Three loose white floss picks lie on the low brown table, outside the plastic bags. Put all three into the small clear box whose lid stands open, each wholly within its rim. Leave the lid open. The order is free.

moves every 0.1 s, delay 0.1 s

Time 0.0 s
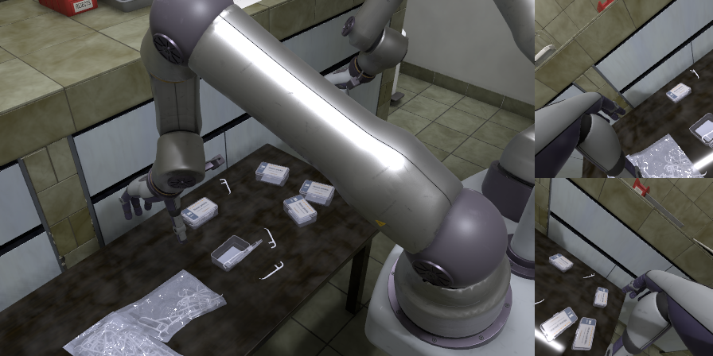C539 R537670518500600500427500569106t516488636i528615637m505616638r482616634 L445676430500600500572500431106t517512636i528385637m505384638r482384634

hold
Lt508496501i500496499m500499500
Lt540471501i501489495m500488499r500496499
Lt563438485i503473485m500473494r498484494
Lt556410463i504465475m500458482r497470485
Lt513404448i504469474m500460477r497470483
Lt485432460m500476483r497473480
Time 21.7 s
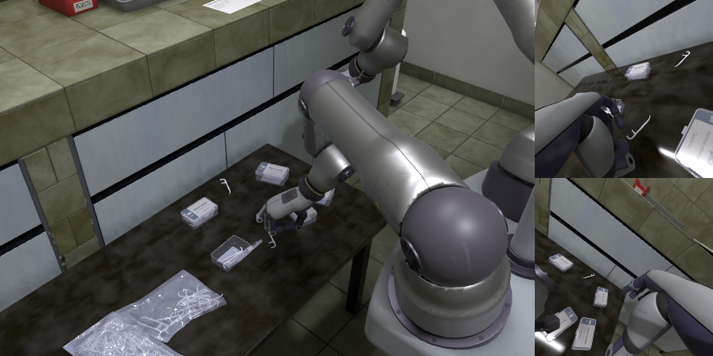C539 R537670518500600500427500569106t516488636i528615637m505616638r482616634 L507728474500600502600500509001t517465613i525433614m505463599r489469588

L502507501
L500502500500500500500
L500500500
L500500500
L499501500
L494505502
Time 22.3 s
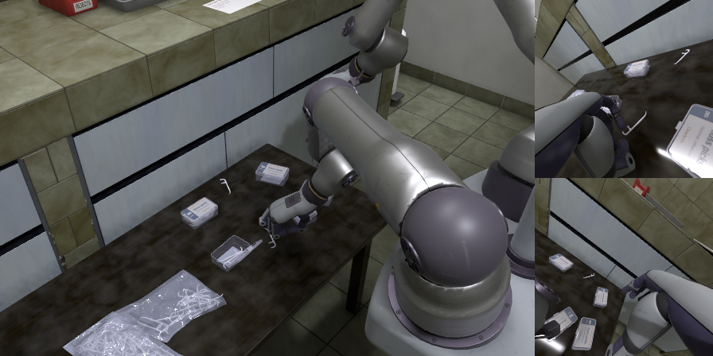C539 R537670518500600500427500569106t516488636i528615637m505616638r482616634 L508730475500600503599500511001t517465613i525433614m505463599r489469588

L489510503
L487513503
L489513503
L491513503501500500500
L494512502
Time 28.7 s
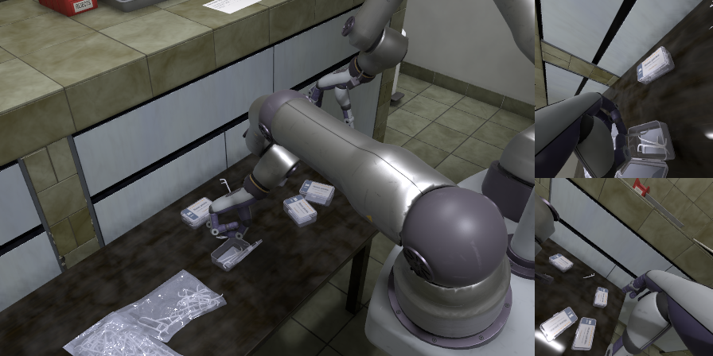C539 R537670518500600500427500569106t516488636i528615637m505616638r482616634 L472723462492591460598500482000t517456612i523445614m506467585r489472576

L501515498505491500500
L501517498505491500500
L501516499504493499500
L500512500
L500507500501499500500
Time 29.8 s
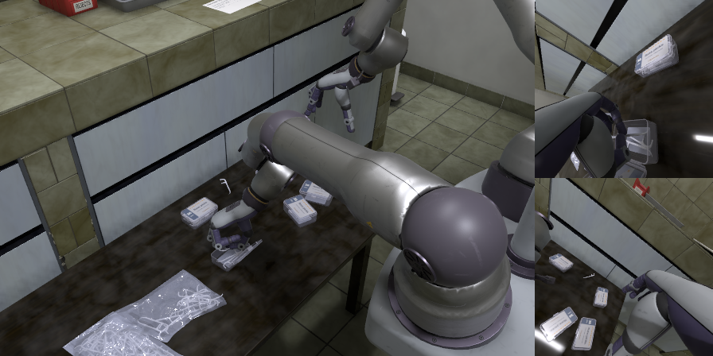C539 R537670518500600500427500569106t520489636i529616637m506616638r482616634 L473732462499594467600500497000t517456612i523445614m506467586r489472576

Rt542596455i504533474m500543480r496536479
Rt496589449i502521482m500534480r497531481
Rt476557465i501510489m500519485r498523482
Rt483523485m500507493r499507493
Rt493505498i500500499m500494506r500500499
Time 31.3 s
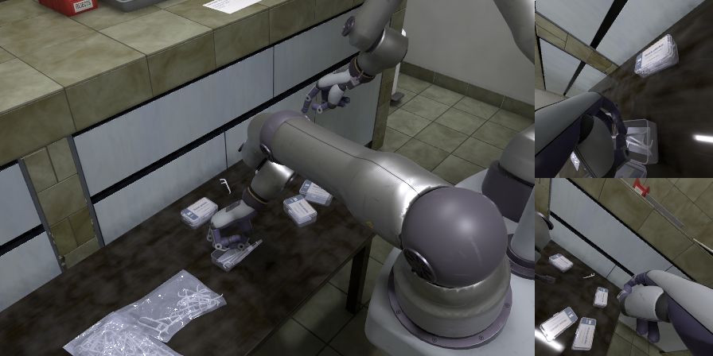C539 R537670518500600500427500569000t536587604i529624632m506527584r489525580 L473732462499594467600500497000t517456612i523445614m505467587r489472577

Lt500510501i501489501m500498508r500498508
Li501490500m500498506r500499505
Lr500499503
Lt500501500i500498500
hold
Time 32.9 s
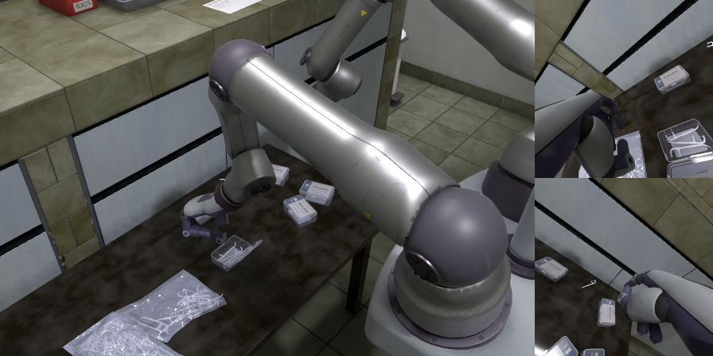C539 R512690522497600503431496573000t536586604i529624632m506528583r489525577 L461708449494599488589500455001t517465613i525433614m506464598r489469588

R464535507502502502500 L486487484505515496500
R464535507502502502500 L488490487504512497500
R466536507502503502500 L490492490503509498500
R469535506 L493495493502506498500
R473533505501501502500 L497498497501503499500
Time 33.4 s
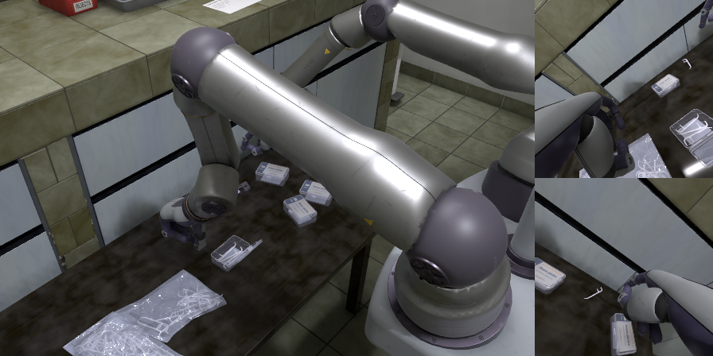C539 R493709526495600506435492575000t536586604i529624632m506528583r489525577 L453701441499600499574500433001t517465613i525433614m506464598r489469588

R477530505501501502500
R483527505501501501500
R488523504501501501500 L500500500
R493519502
R497515502
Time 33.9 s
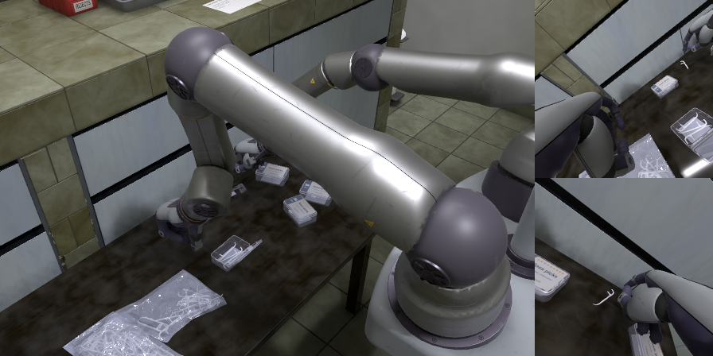C539 R482725528494600507436491577000t536586604i529624632m506528583r489525577 L453700440500600500573500431001t517465613i525433614m506464598r489469588

R498508502
hold
hold
R500500500
hold
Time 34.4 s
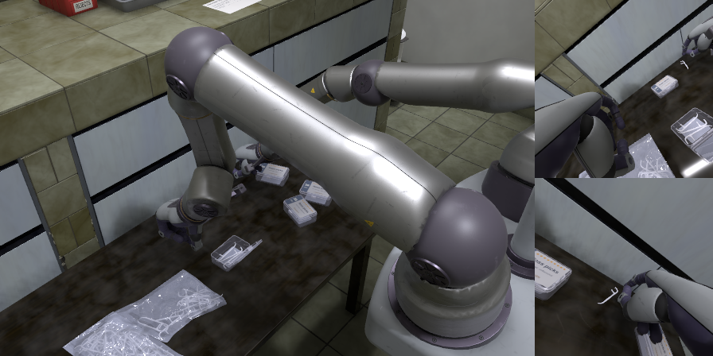C539 R481729528494599508437490577000t536586604i529624632m506528583r489525577 L453700440500600500573500431001t517465613i525433614m505464598r489469588

hold
R496505499
R493510499
R494513498
R495512499
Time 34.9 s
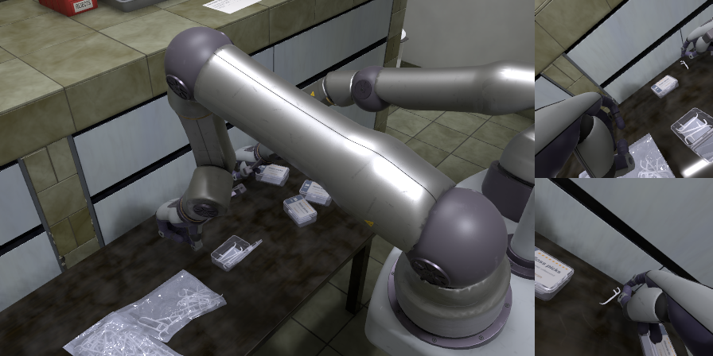C539 R479731528494599508437490577000t536586604i529624632m506528583r489525577 L453700440500600500573500431001t517465613i525433614m506464598r489469588

R496511499
R498510500
R499507500
R499506500
R499504500
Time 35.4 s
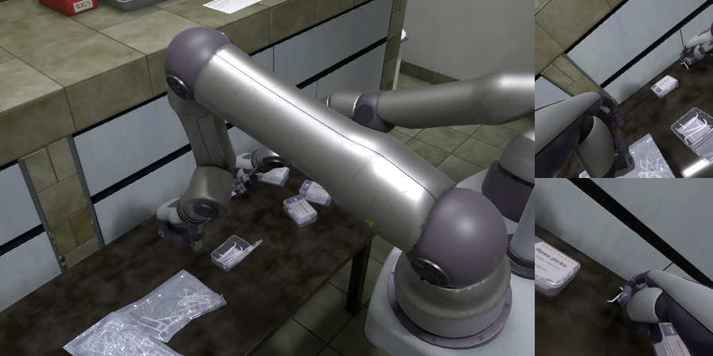C539 R478736528494599508437490577000t536586604i529624632m506528583r489525577 L453700440500600500573500431001t517465613i525433614m505464598r489469588

R500503500
Ri500499501
R500502500
hold
Ri500499501
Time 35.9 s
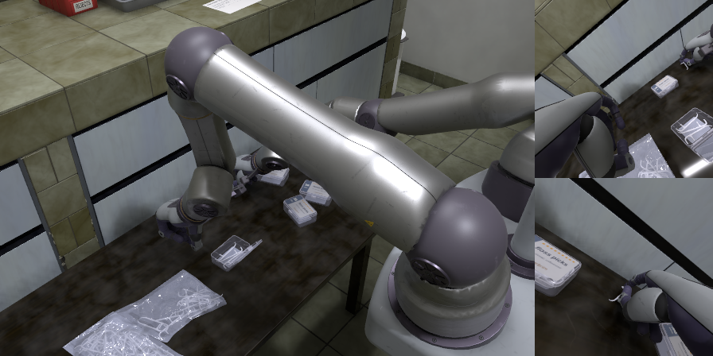C539 R477737528493599508437489577000t536586604i529624633m505528583r489525577 L453700440500600500573500431001t517465613i525433614m506464598r489469588

hold
hold
R502501499i500501500
R502502498
R502502496500502499500
R503502493500503499500i500498501
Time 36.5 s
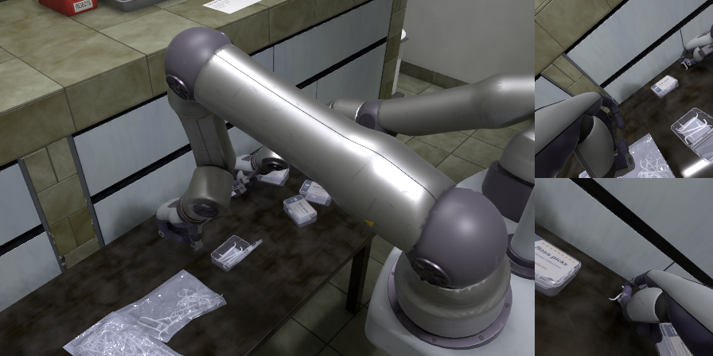C539 R477737528493599509437489577000t536586604i530626632m506528583r489525577 L453700440500600500573500431001t517465613i525433614m506464598r489469588

R504502491499503499500i500496501
R504502489499504499500i500497500
R505501487499505499500i500496501
R506501484499506499500i500495501
R507501480500508499500
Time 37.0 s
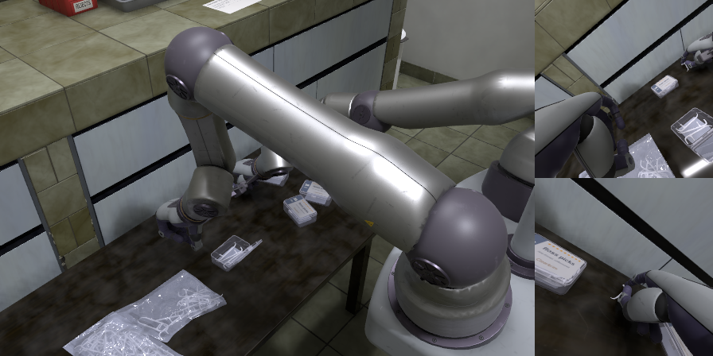C539 R478738523493599509442489581000t536586604i530628631m505528583r489525577 L453700440500600500573500431001t517465613i525433614m506464598r489469588

R508501474500510499500
R509500470500512499500i500498501
R510500468500514499500i500497501
R510500468499514498500i500497502
R509500468499513498500
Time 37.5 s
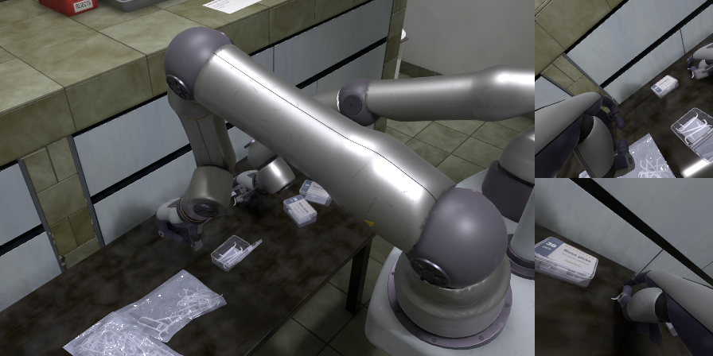C539 R482738510494599510459488590000t536586604i530626631m506528583r489525577 L453700440500600500573500431001t517465613i525433614m505464598r489469588

R509501470500513499500
R509501472500513499500i499494503
R508501473499512499500
R507501475499511499500i499494503
R506502478499509499500
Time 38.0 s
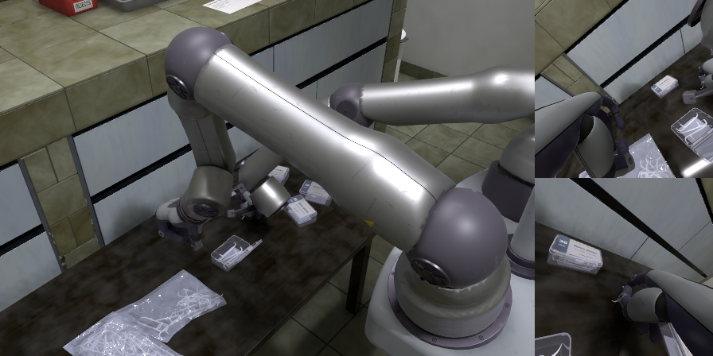C539 R487738495497599511482488598000t536586604i529624633m505528583r489525577 L453700440500600500573500431001t517465613i525433614m506464598r489469588

R505501483499507499500
R503497490499504499500
R501493496
R500487499i500497501
R500481500i500502499
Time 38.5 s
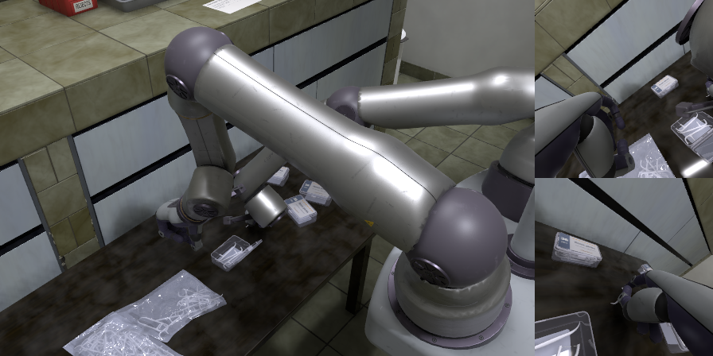C539 R489736488499599512492488599000t536586604i529620635m506528583r489525577 L453700440500600500573500431001t517465613i525433614m506464598r489469588

R500478500i500504498
R500481500i500504498
R500489500i500503499
hold
hold
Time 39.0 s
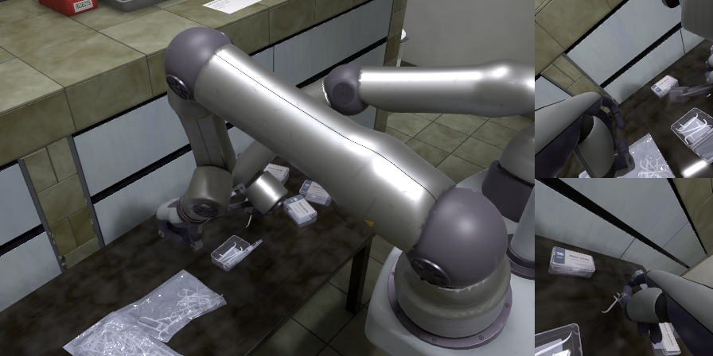C539 R489727488499599511492489599000t536586604i529623633m505528583r489525577 L453700440500600500573500431001t517465613i525433614m506464598r489469588

R501493502 L504503507500499500500
R504485505499499500500 L509506515500498500500
R509479511499497500500 L514510524500496500500
R515478516499496500500 L517513530501495500500
R521477523498494500500 L522516537501494499500
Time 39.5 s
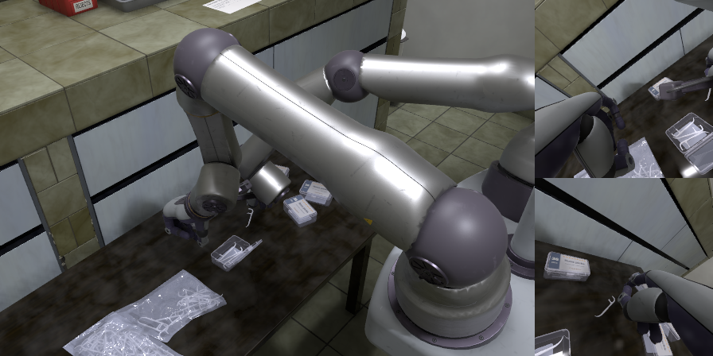C539 R491721490499599510490490599000t536586604i529624633m505528583r489525577 L456703446500600500575500434001t517465613i525433614m506464598r489469588

R526477528498492499500 L524518541501493499500
R530478532498491499500 L526519543501493499500
R531480533498491499500 L526520543501493500500
R531482532498491499500 L525521543501493500500
R530484532498491499500 L524522542501493499500
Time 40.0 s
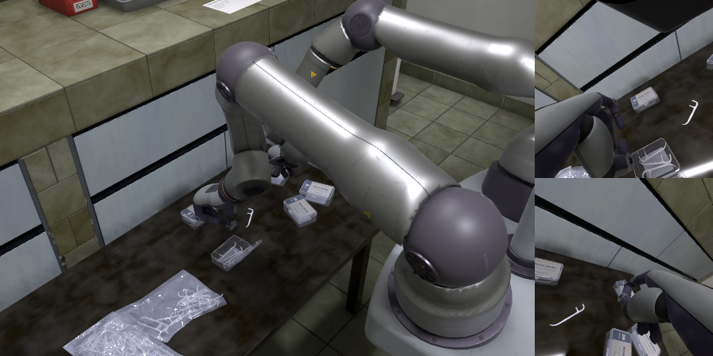C539 R505709505498600506475493597000t536586604i529624633m506528583r489525577 L469713468501600501583500444001t517465613i525433614m505464598r489469588

R526487528498492499500 L521521537501494499500
R524489525499493499500 L519520532501495500500
R520491521499495499500 L515518526501496500500
R517492518499496500500 L512517521501496500500
R512494514499496500500 L508515514
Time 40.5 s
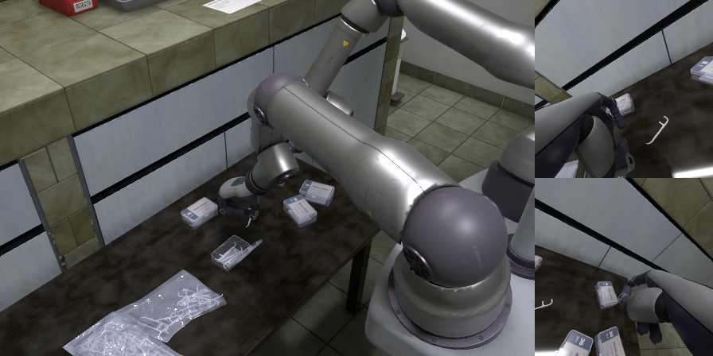C539 R519702519499600503461497592000t536586604i529624633m505528583r489525577 L480724487501600502589500454001t517465613i525433614m505464598r489469588

R509496510499497499500 L505513508501499500500
R505498505 L501507503
L500502501
hold
hold
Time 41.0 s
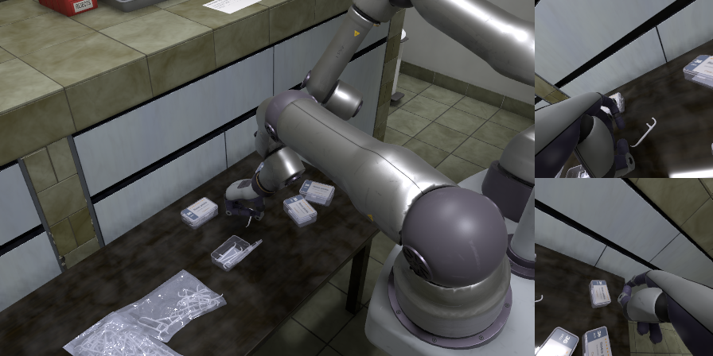C539 R524700524499600502458498591000t536586604i529624633m506528583r489525577 L483729491501600503590500456001t517465613i525433614m506464598r489469588

L501507502
L503513504
L504516503
L503515503
L502514503
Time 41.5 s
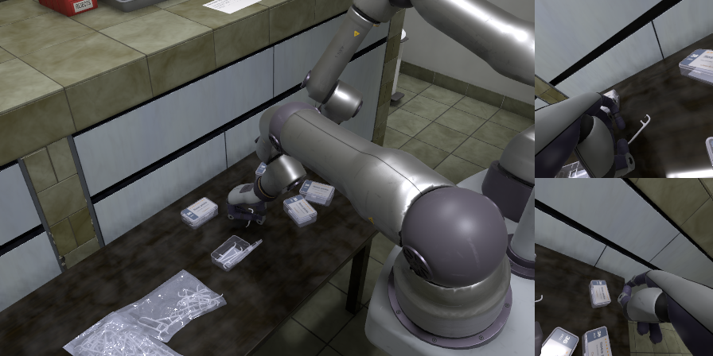C539 R524700524499600502458498591000t536586604i529624633m506528583r489525577 L484735492501600503590500456001t517465613i525433614m506464598r489469588

L501512502
L501511501
L501509501501500499500
L500507500
L499505500
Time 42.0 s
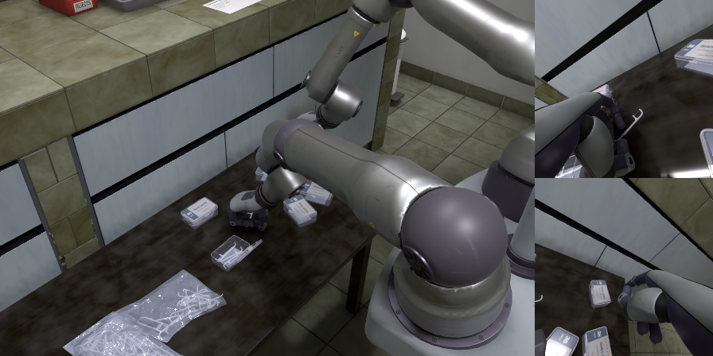C539 R524700524499600502458498591000t536586604i529624633m506528583r489525577 L485741493502600503590500456000t517465613i525433614m506464598r489469588

hold
Lt501500501
Li500498501
hold
Lt501498501i500501501
Lt501496501i500504501
hold
Lt500496501i499504501
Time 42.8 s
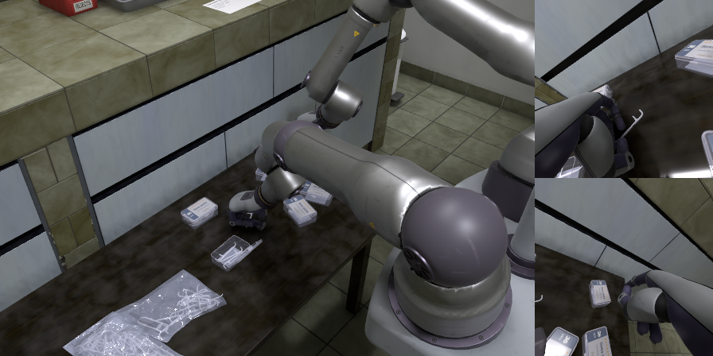C539 R524700524499600502458498591000t536586604i529624633m506528583r489525577 L484741494502600504590500456000t517463612i524436613m506464598r489469588

Li500504501
Li500504501
Lt500498500i499504500
Lt500497500i499504500
hold
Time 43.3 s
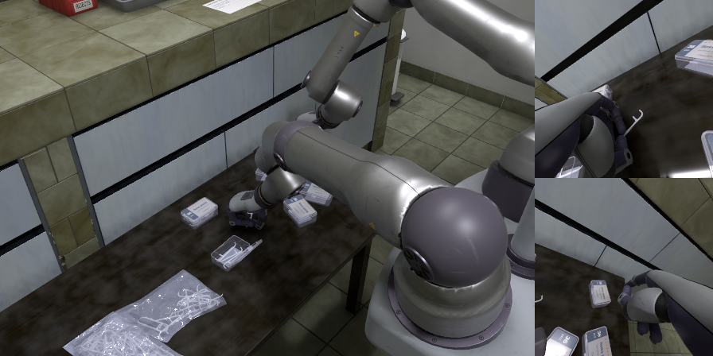C539 R524700524499600502458498591000t536586604i529624633m505528583r489525577 L485741494502600504590500456000t517459612i524442613m505464598r489469588

Lt500497501i500502501
Lt500497501
Lt500497501
Lt501496500
Lt501501500
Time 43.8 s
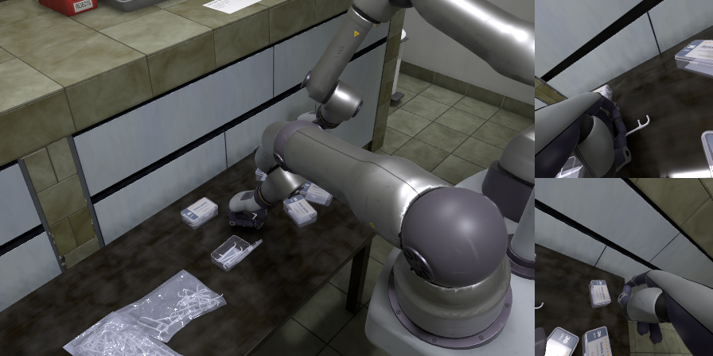C539 R524700524499600502458498591000t536586604i529624633m506528583r489525577 L485741494502600504590500456000t517457613i523445614m505464598r489469588

Lt501499499i500502499m500501498r500501498
Lt501498498i500503498m500502495r500502495
L501503498m500502495
L501500499m500502495r500501495
L501496500t501497499m500502495r500501495
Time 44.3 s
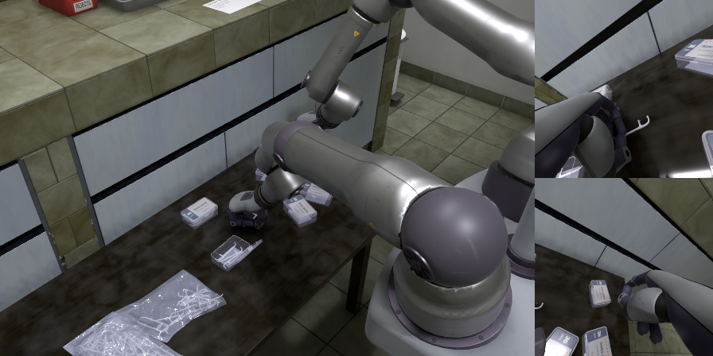C539 R524700524499600502458498591000t536586604i529624633m506528583r489525577 L484741493502600504590500456000t517457612i523445613m506466593r489471583

L500492500t501496498i500504498m500502495r500501495
L499489500m500502495r500501495
L500486500t501496498m500501495r500501495
L500484500t501495498i500504497m500501495r500501495
L500483500m500501495r500500495
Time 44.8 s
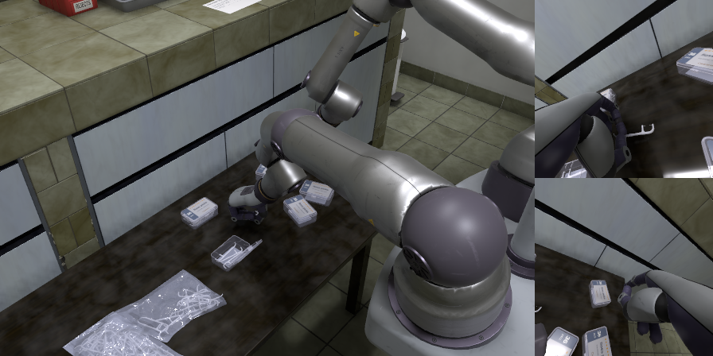C539 R524700524499600502458498591000t536586604i529624633m505528583r489525577 L485735493502600504590500456000t517457612i523445614m505468586r489472576

L500485500t501496498m500500496
L500491500t501498499i500503498m500499498r500499499
L500497500m500499502r500499502
Lm500499504r500499503
Lr500500503
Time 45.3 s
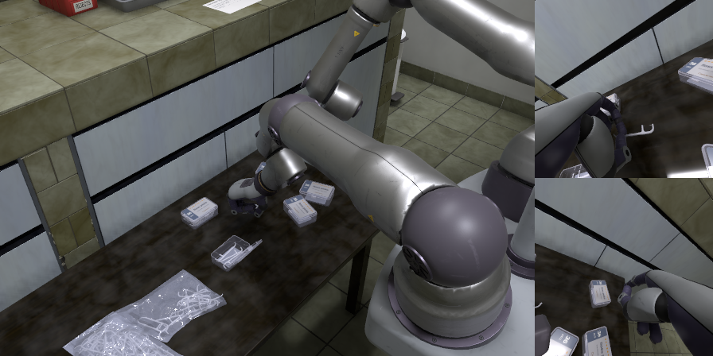C539 R524700524499600502458498591000t536586604i529624633m505528583r489525577 L485730493502600504590500456000t517457612i523445614m506468583r489472573

L500499499t501497499m500500501r500500501
L498496495498500500500t501496498i500504497m500500498r500500499
L495492489495500501500m500500497r500500497
L492491480493501501500t501495498i500505497m500500496r500500497
L490492473490501500500m500500496r500500497
